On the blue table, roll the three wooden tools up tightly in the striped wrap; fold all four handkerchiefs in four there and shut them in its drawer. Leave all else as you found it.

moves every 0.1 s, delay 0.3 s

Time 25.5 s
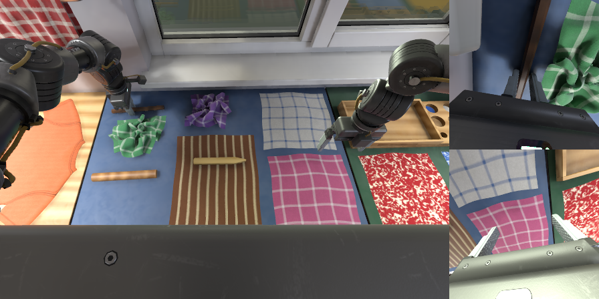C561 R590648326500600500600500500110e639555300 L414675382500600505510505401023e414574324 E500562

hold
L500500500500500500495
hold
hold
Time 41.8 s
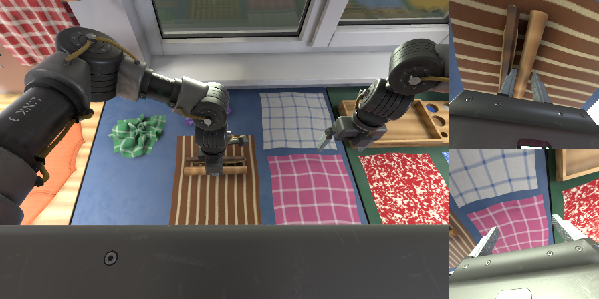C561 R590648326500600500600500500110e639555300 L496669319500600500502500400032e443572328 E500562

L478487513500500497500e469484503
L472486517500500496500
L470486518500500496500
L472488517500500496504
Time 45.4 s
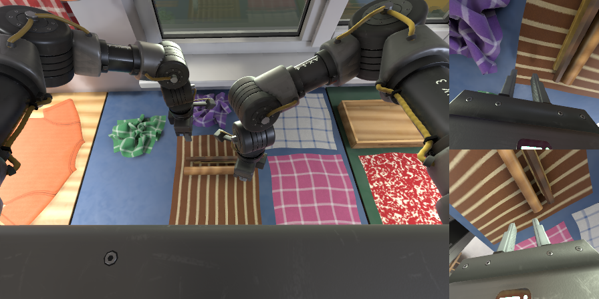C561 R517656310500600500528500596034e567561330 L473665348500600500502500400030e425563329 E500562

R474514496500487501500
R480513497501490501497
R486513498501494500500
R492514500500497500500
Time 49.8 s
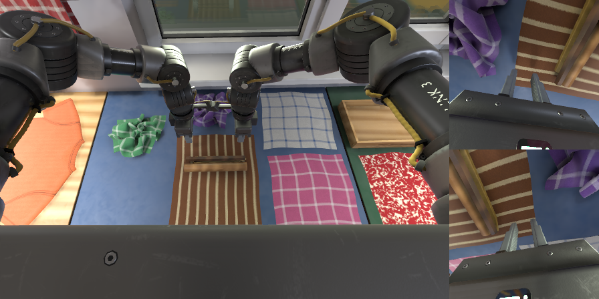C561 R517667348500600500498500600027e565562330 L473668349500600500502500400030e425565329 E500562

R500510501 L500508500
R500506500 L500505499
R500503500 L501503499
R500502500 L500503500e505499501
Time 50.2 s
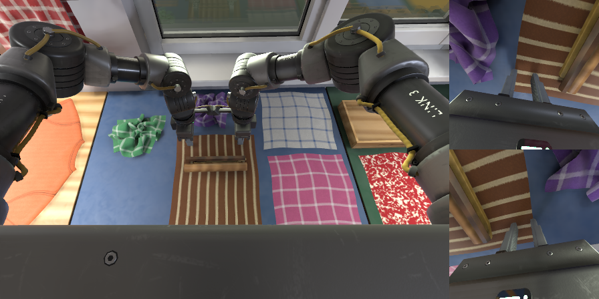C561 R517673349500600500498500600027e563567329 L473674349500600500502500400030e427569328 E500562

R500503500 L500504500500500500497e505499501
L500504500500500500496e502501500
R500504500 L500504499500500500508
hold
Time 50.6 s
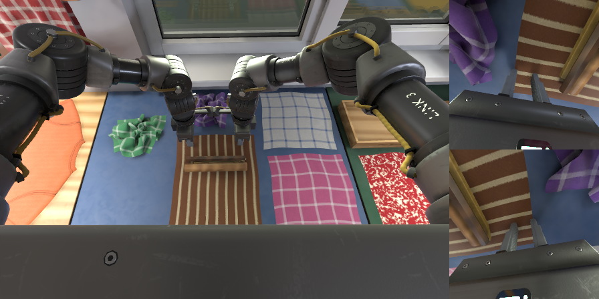C561 R517675350500600500498500600027e562569329 L473675349500600500502500400030e427570328 E500562

L500504500
hold
hold
hold
hold
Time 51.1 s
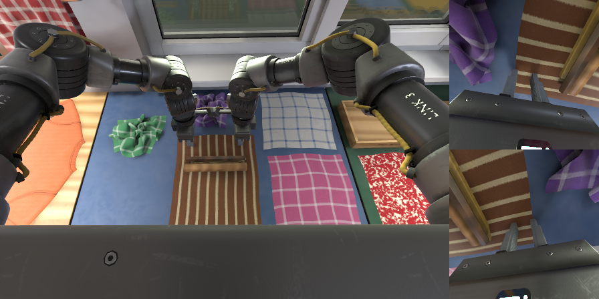C561 R517675350500600500498500600027e562569329 L473675349500600500502500400028e428570329 E500562

R500503499500500500496 L500503499500500500496
R500502498500500500491 L500503498500500500491
R500502497 L500503497
R500502497500500500492 L500502497500500500497
R500502497 L500502497
R500502497500500500497 L500503497499500500495
R500502497 L500503497
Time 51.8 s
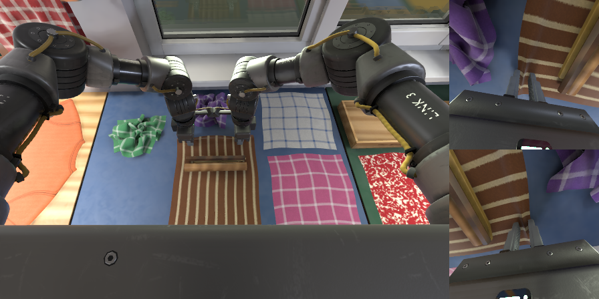C561 R517675349500600500498500600018e562569329 L473675348500600501502501400019e427570328 E500562

R501502497500500500495 L500502496500500500495
R501502496 L500502495
R501502496500500500497 L500503495500500500497
R501502496
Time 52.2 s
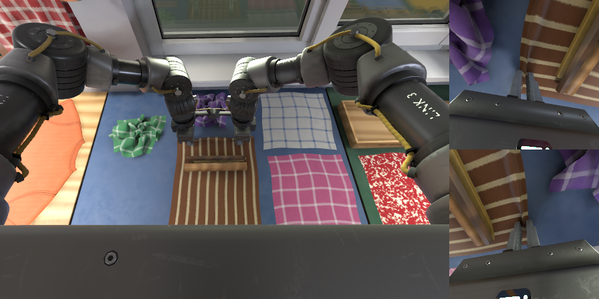C561 R517675348500600501498499600011e563569329 L473675347500600500502500400011e427570328 E500562

hold
hold
hold
hold
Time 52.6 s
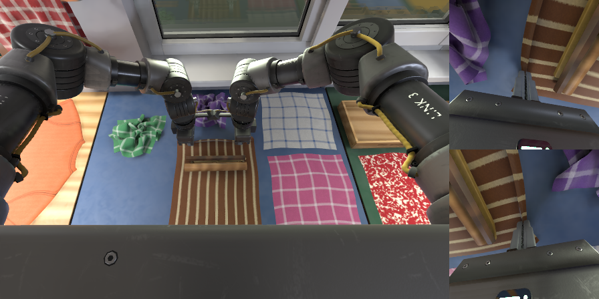C561 R517675347500600501497499600002e564569329 L473675346500600501502501400002e427570328 E500562

hold
hold
R500498499 L499498498500500500500
R500493498501500500500 L500494496501500500500
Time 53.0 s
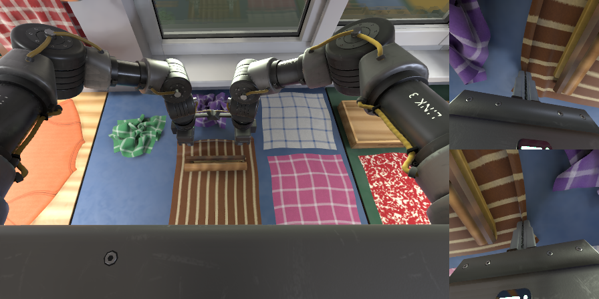C561 R517675347500600501497499600002e564569329 L473675346500600501502501400002e427570328 E500562

R500488497503500500500 L500489496503500500500
R501486496504500500500 L500486496503500500500
R500486495504500500500e505488502 L500485496504500500500
R500486496504500500500e504487502 L500486495504500500500
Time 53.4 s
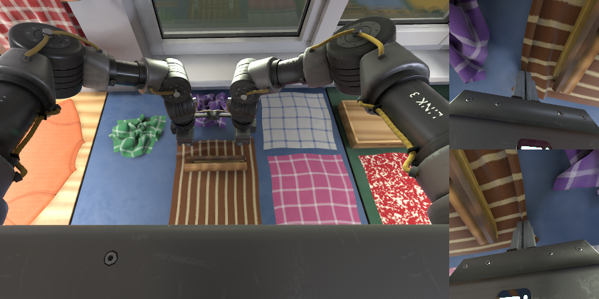C561 R517674346500600501498499600002e564568329 L473674345500600501502501400002e426569328 E500562

R500487495505500500500e503488502 L500488494505500500500
R501489493506500500500 L500489493506500500500
R501489491507500500500 L501489491508500500500
R501489489508500500500 L501489489508500501500
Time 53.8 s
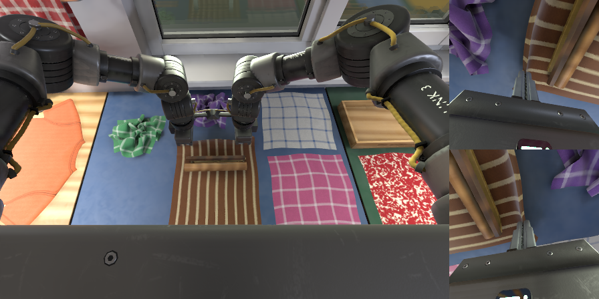C561 R517668345499600507497493600002e566564330 L473668344500600507502507400002e423566328 E500562

R500491488509500500500 L500491488509500501500
R500493488509500500500 L501493489509500501500
R501495488509500500500 L500495488510500500500
R501496489510500500500 L501496489510500500500
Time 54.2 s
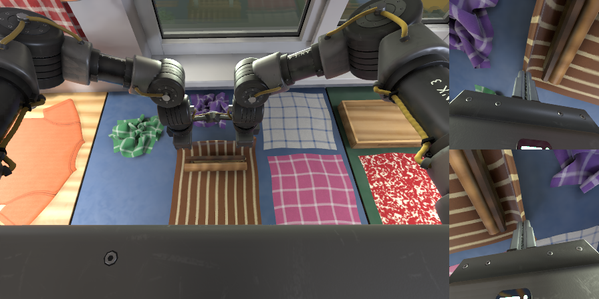C561 R518664341499599516498484599002e568560330 L473664340500599516502516401002e421564328 E500562

R500497488510500500500 L500497488510500500500
R500498488510500500500 L501498488510500501500
R501498488510500500500 L500499487510500501500e521504502
R501499488511500500500 L501499488510500501500e526503503
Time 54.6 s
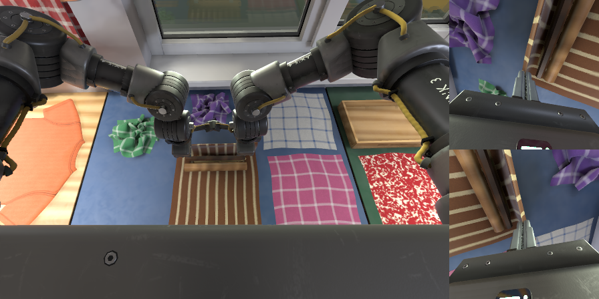C561 R518661337499596529498471596002e567560330 L474661336500596529502529404002e423564328 E500562

R501500489511500500500 L501499489511500500500e534500503
R500501489511500500500 L501500490511500500500e543498502
R500502490511500500500e460505492 L500500493508500500500
R500502491511500500500e453501490
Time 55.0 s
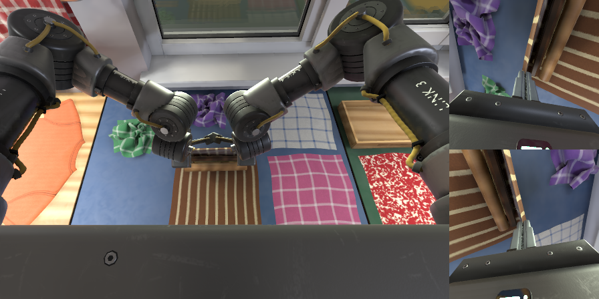C561 R518660332499591542498458591002e561561330 L474661331499591542502542409002e430565329 E500562

R499501494e466500491
Re485500495
R501501500
R502501501501500500500
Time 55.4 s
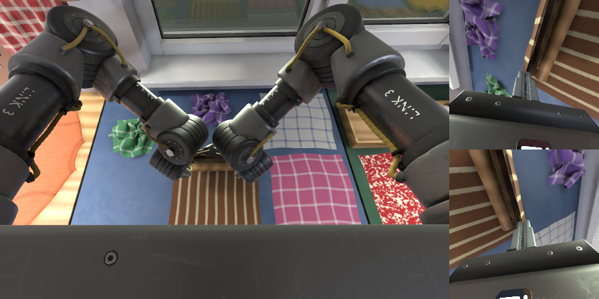C561 R518661328498584555498445583002e546563327 L474660328499586551502551414002e441565330 E500562

hold
hold
hold
hold
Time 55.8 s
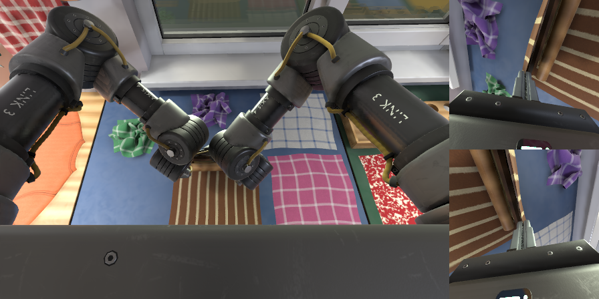C561 R518661327499582557498443582002e543563326 L474661328499586551502551414002e442565329 E500562

hold
L501500500
Le496507498
Le488515497
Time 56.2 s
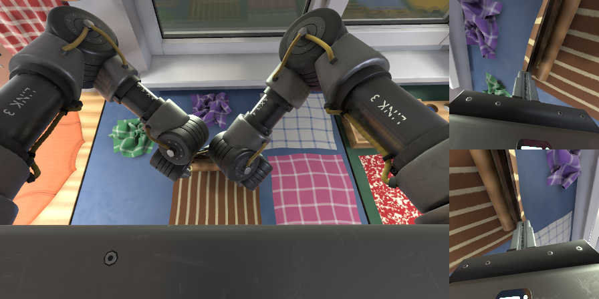C561 R518661327499582557498443582002e543564326 L474660328499586551502551414002e442565330 E500562

Le487517496
hold
hold
hold
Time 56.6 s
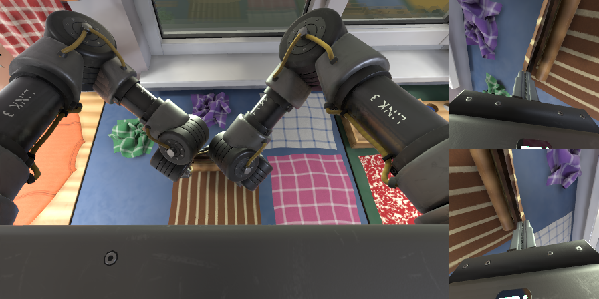C561 R518661327499582557498443582002e542564326 L474661328499586551502551414002e439567329 E500562

hold
hold
hold
hold
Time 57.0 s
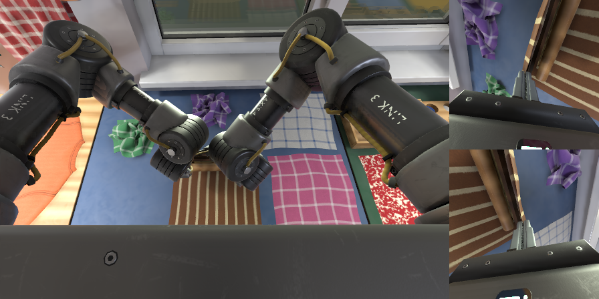C561 R518661327499582557498443582002e543564326 L474661328499586551502551414002e438570329 E500562

Re504503501
Re509509501
hold
hold
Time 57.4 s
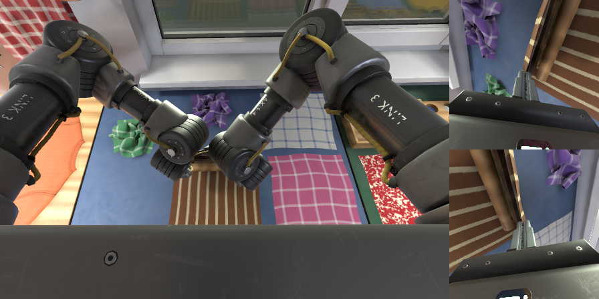C561 R518661327499582557498443582002e543564326 L474661328499586551502551414002e438570329 E500562

hold
hold
hold
hold
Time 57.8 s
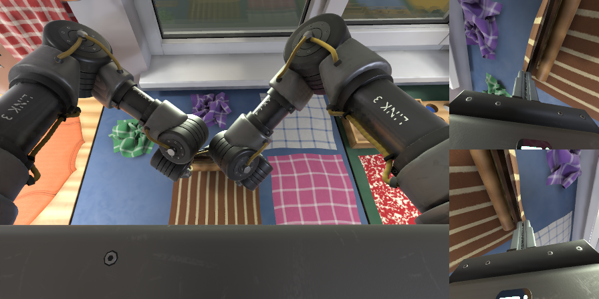C561 R518661327499582557498443582002e545566326 L474661328499586551502551414002e438570329 E500562

R500500499500498503500 L500501499501502497500
R500500499500496506500 L500502498502504495500e485501499
R500501498500495508500 L500502496503505492500
R500501498500494509500 L501501495503506491500
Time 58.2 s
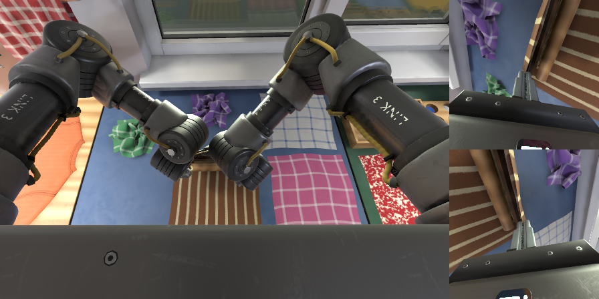C561 R518661327499582557498443582002e545566326 L474661328499586551502551414002e438570329 E500562

R500501497500494509500e551510506 L500502495503506490500
R500500497500494509500e560512502 L500502495503506491500
R500500497500494508500e562511499 L501501495503505492500
R500500497501495507500e557509497 L502499495503505493500e441513477
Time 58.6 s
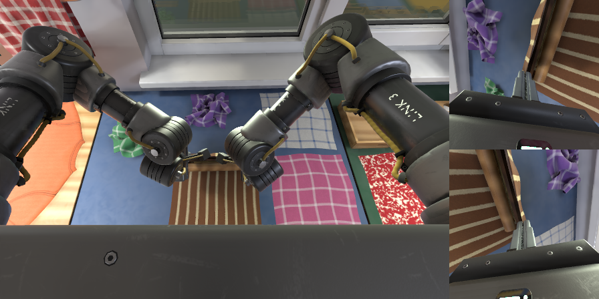C561 R518662327486581557498442582002e554567328 L474662327512583554501554416002e428572328 E500562

R501500497501495507500e550505494 L502499495503504493500e446515473
R499501495501495507500e540503494 L502499495503504493500e457518473
R497501494502495506500e528502495 L504499495504505493500e471522476
R498500495503496506500e519506494 L501499498505505494500e479526476
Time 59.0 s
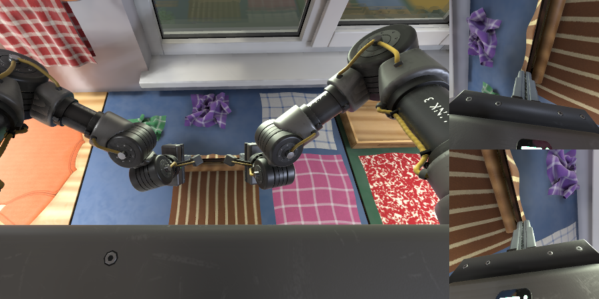C561 R518662326474579556498442581002e576571328 L474663325523580556501557418002e406577321 E500562

R498501494504495506500e521521489 L500501498506504495500
R500502496505496506500e526537481 L499502498507504495500
R502503495506496505500e523543478 L500504495506504495500e488532472
R503503497506497505500e515537479 L499503495506503495500e488527473
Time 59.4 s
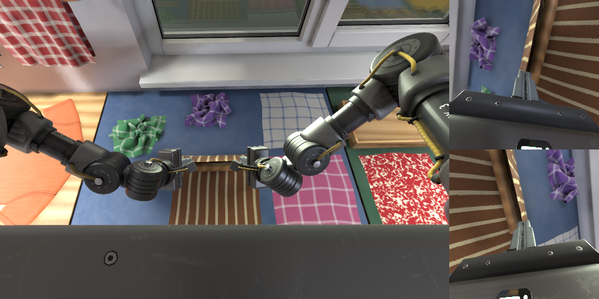C561 R518663324465575556498440580002e588574326 L475663323532575558501561420002e393585311 E500562

R502504496506497504500 L499504495505503496500e490522476
R500503497505498503500e510525484 L499503496504502497500e492516481
R501502498503498502500 Le494510488
R501501500
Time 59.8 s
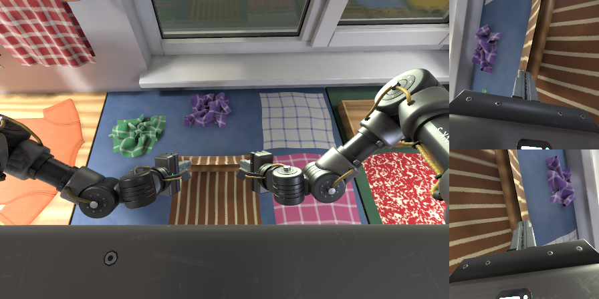C561 R518664322457569559498435576002e596587319 L474664321540569561502566425002e388595302 E500562

L500500500501501500500
hold
hold
L499500500
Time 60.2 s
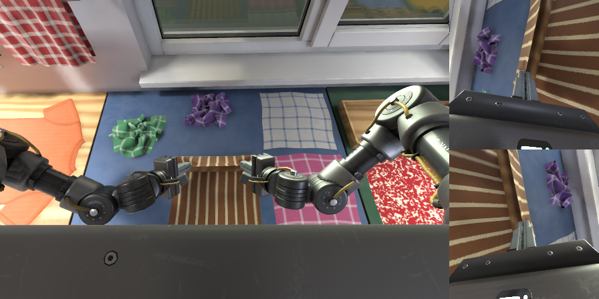C561 R518665321454566560499432573002e599593314 L474665320542566562502568427002e386600297 E500562

hold
R501500499500500500514 L500500500500499500514
hold
hold
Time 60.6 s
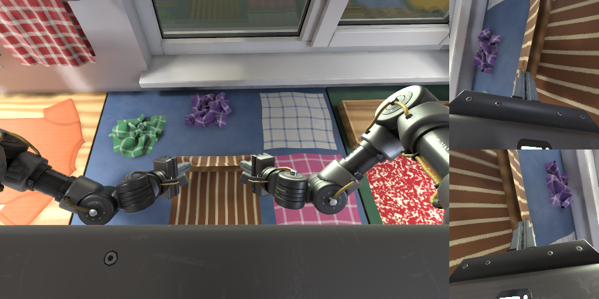C561 R518665321454566560498432573002e599593314 L475665320542566562501568427002e386600297 E500562

L500499500
hold
hold
hold
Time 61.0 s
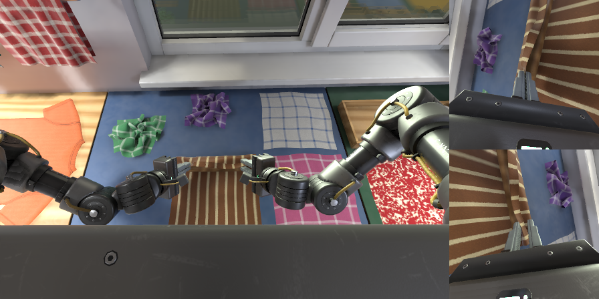C561 R518665321454566560498432573016e599593314 L474665320542566563502568427002e386600296 E500562

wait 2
Re504503496
R500500498e507506493 L500500498e496503494
R500500497e508509491 L500500497e495506490
R500501495e507511490 L500501495e495508487
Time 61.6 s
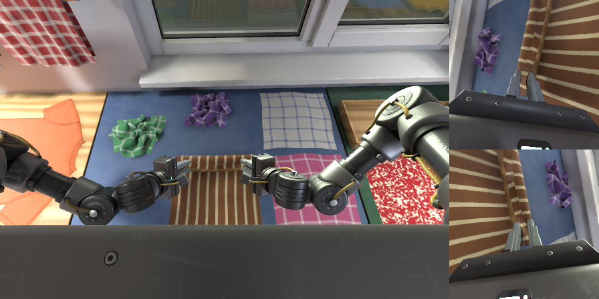C561 R518665321454566560498432573016e599593314 L474665320542566563502568427016e386600296 E500562

R500501494e507513489 L500501494e496509487
R501502492e507515487 L500502492e496511486
R501502491e507516486 L500502491e497512485
R501502491500500500503e506516486 L501501491500500500503e498510487
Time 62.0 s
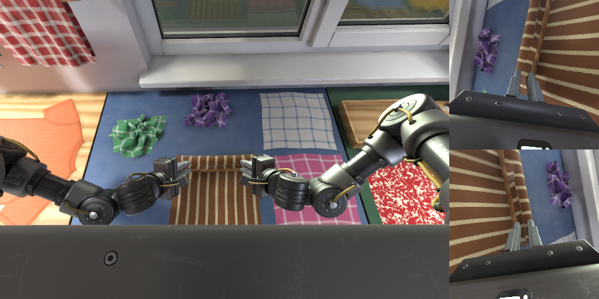C561 R518665320455566560499432573016e602597311 L474665319542566563502568427016e384602293 E500562

R500501492e505515486 L501501491
R500500493499501500510e505512487 L500500492500500500509
R500497493498501499500e506508490 L500498493498500500500
R500495492496501499507e506501496 L501495493496499501507
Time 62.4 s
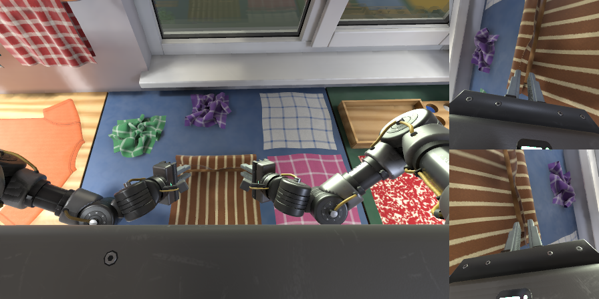C561 R519666316454566560498432573016e605602306 L474666316542566562502568427017e383606288 E500562

R500493492494501499500e506493503 L501493492494499501500
R500491493493501499507e506487508 L501491492493499501508
R500491494493501498500e505484510 L500492494493499501500
R501494495 L500494496495499501500
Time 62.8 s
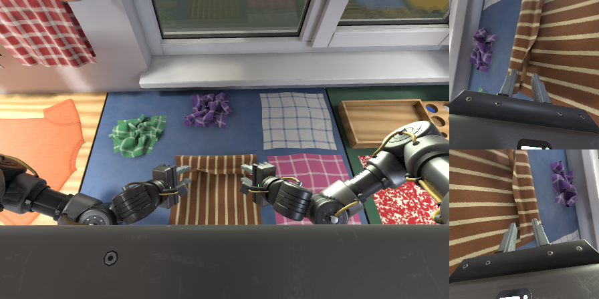C561 R519665313456568558498434575033e607606302 L474665313541568561502566425033e383607286 E500562

R501497498
R500499498499500500500
hold
R500500500
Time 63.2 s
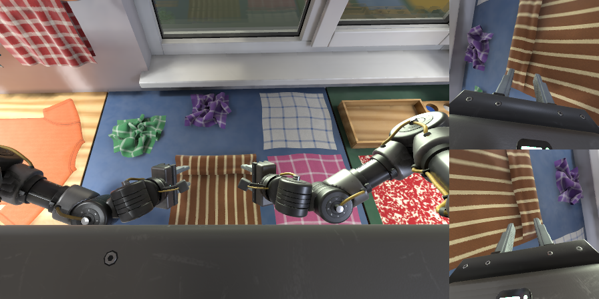C561 R519662311458573553498441581040e609601305 L475662310539573555502560420041e383603290 E500562

L500500500
hold
R499500499500500500503 L501500500499500500503
R496499500498500500500 L503499501498500500500
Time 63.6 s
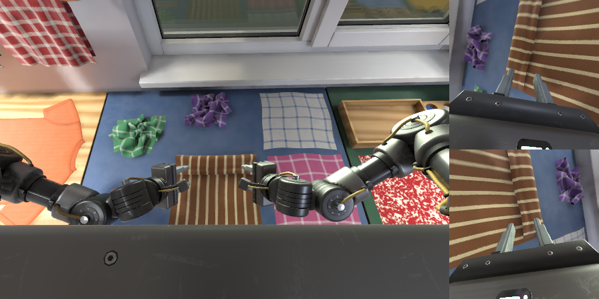C561 R519662311458574553498441581040e609600306 L475662310539574555502559419041e383603291 E500562

R496499502496500500505e494473521 L503499503496500500505e502480518
R495498506495500500500e490464527 L505499504495500500500e505472527
R497499505494500499503e486465526 L504499505494500501503e509465533
R496498505494500499500 L506498504494500500500e517461539
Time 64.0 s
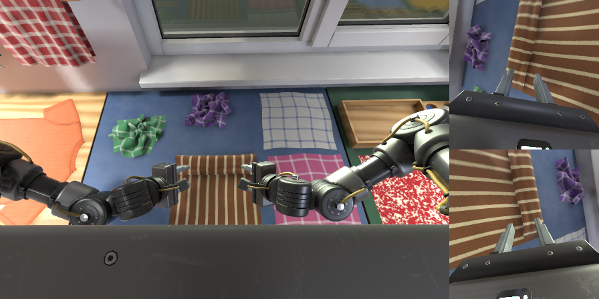C561 R518662311458574552498442582043e608599307 L475662310539574554502558419044e383601293 E500562

R497499505493500499503e478470522 L504498505494500501503e521458539
R496500505493500499500e477474519 L504499505493500501500e525460537
R496499507493501498503e477475517 L503499507492500501503e526462533
R495499507492501498500e478476515 L504499507492500501500e526467528
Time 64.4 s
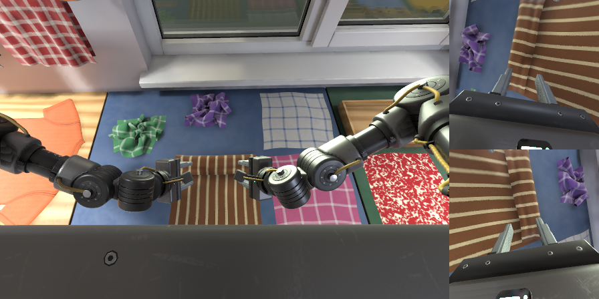C561 R516661313458578547498448585048e603586317 L477661312539578549502553415049e386590304 E500562

R495499507492501498500e481478513 L503499507492499502503e523473522
R496500506492500498500 L504500506491499501500e520478516
R496499506492500499505 L504500506491499501500e515482512
R496499506491500499500 L503500506491500501500e509487507
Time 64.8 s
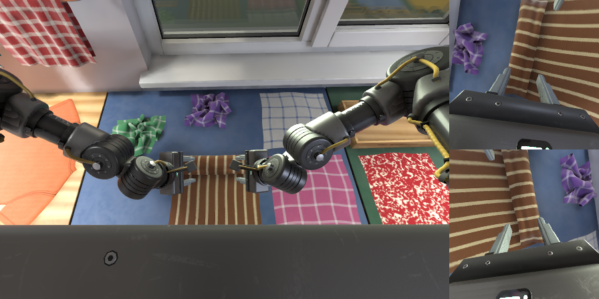C561 R514660315459582540498456590054e595576323 L479661315539582542502545411055e395576316 E500562

R496500506491501499500 L503499506491500501503e506491504
R497501506491501497500 L501500506491500502500
R499501507491501496500 L501501507491499504500
R499502507491500494500 L500503507490499506500
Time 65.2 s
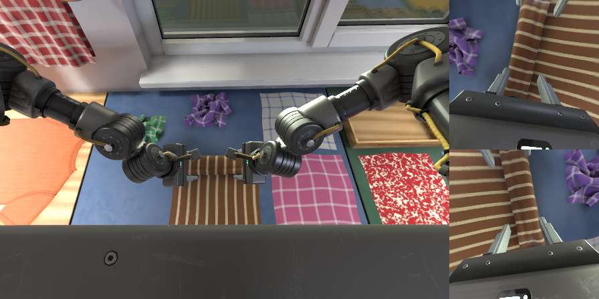C561 R512660318461587530498466594059e591570326 L480661317537587533502534406058e401569321 E500562

R500504507490500494503 L501504507489499506500
R500505507489501493500 L500505507489499506500
R500505507488501493500 L499505507489499506500
R499505506489501494500 L499505507489499506500
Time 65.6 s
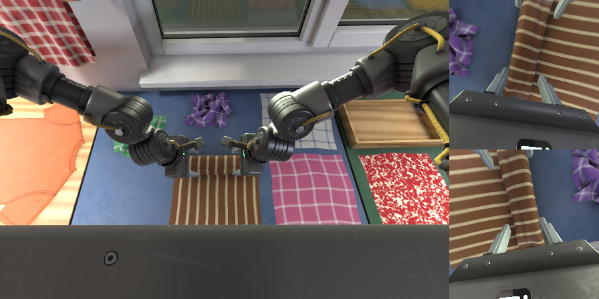C561 R512661321466592520498478598059e587565328 L481661320533592521502522402061e406564324 E500562

R500506506491501495500 L499506506490499505503
R501506504493501496500 L500506504492500504500
R501506503494500496500 L500506503494500503500
R500506501 L500506501496500502500
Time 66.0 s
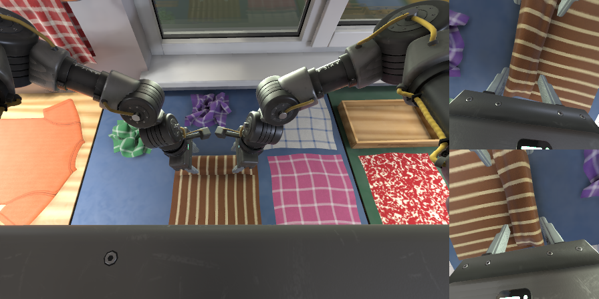C561 R512663323474596505497494600062e581562329 L481663323525596507502507400061e412561327 E500562

R499507500498500499500 L500507500
R500508500 L500509499499500500500
R500510500499500500500 L500510500499500500500
R500510500499500500500e497505499 L500510500e504504501
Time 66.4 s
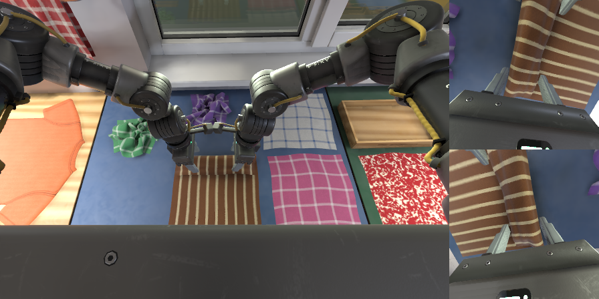C561 R512665325479598497498502600062e577563330 L481666324521598499502498400064e416561327 E500562

R500510500499500500500e497505499 L500509500499500500500e504503501
R500509500499500500500e498505499 L500509500e503506500
R501509499 L500509500499500500500
R500507500499500500500 L500508500
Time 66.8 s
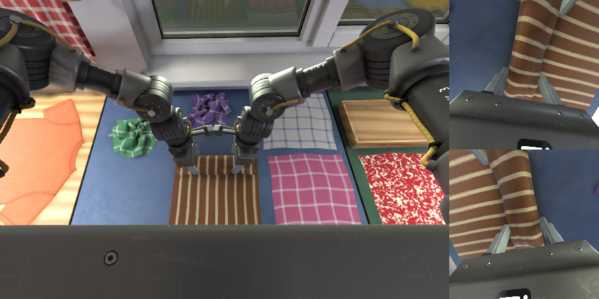C561 R512669325479598496498504600062e576565329 L481669324521598497502497400064e417564327 E500562

R500506500 L500506500
hold
hold
hold
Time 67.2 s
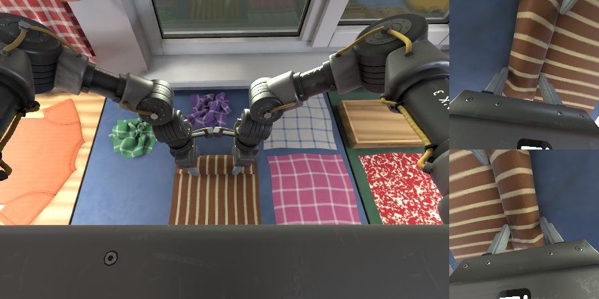C561 R512672325479598495498505600062e576568329 L481673324521598496502495400064e418566327 E500562

R500500500
R500500500500500500494 L500500500500500500493
hold
R500500501
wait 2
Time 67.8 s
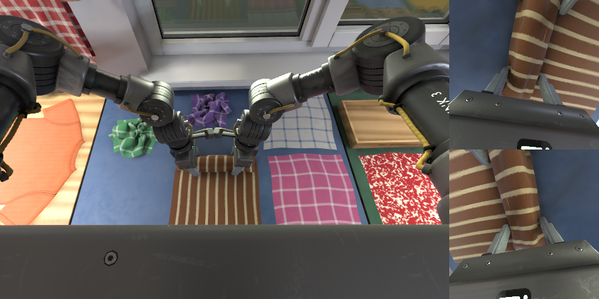C561 R512673325479598494498506600062e576568329 L481674324521598496502495400064e418567327 E500562

hold
hold
hold
R500499499500500500493 L500500500500500500493
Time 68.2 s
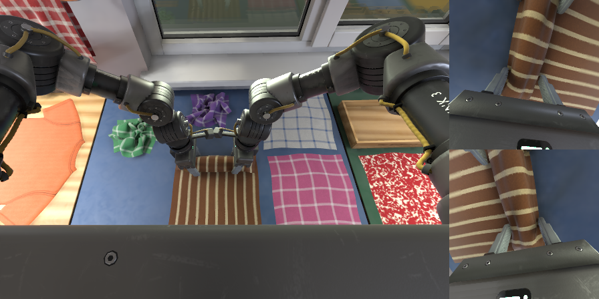C561 R512673325479598494498506600056e576568329 L481674324521598496502495400061e418567327 E500562

hold
R500500500 L500500500500500500490
L500500500500500500497
R500500500500500500492 L500500500500500500492
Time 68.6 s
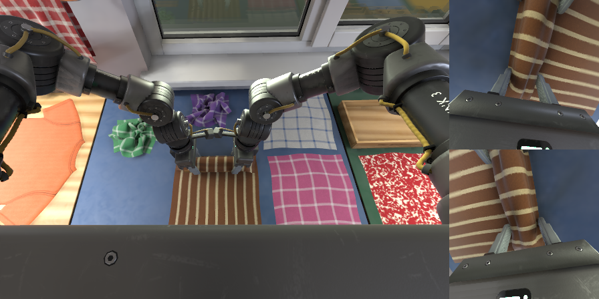C561 R512673325479598494498506600056e576568329 L481674324521598496502495400052e418567327 E500562

R500500500
hold
hold
hold
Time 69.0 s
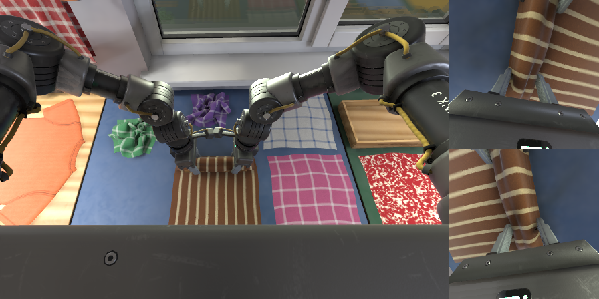C561 R512673325479598494498506600051e576568329 L481674324520598496503495400051e418567327 E500562

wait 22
L500500500
hold
hold
hold
hold
hold
hold
hold
hold
hold
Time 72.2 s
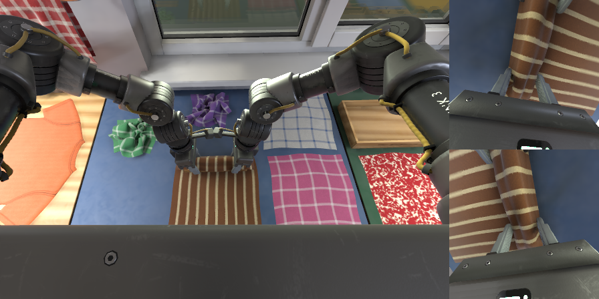C561 R512673325479598494498506600050e576568329 L481673324520598496503495400051e418567327 E500562

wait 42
R500500500503500500500 L500499500503500500500
R500499501506500500500 L500498501506500500500
R500498501509500500500 L500497501508500500500
R500497501510500500500 L500497501510500500500
R500497500512500500500 L500497500511500500500e496505498
